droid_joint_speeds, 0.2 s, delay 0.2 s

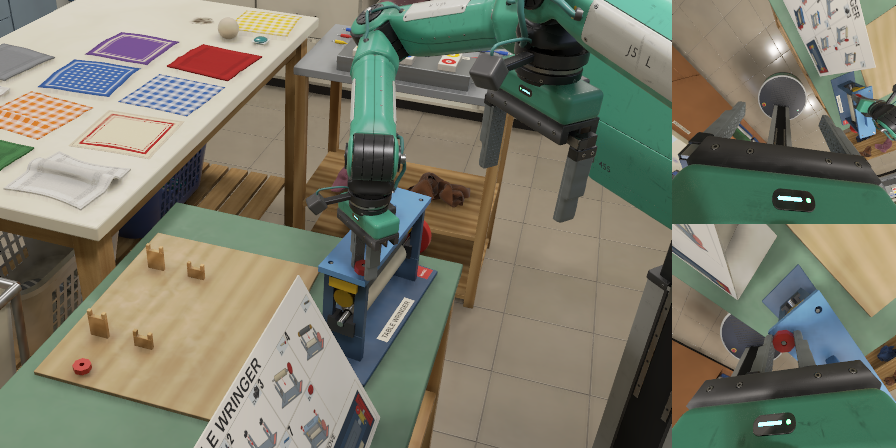R joints 32 67 -62 129 -123 82 56, 374 -308 220, 0 0 -100, 6 -100 0, 29. L joints 109 29 -82 118 113 -97 92, 420 57 592, 0 0 -100, 0 -100 0, 110. Torso joints 833. Base. Camera 952 572 999, -42 -72 -55, -87 48 4

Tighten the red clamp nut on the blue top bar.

[0.00, 0.00, 0.00, 0.00, 0.00, 0.00, 0.00, 0.62, 0.00, 0.00, 0.00, 0.00, 0.00, 0.00, 0.00, 0.00, 0.000, 0.000, 0.000, 0.00]
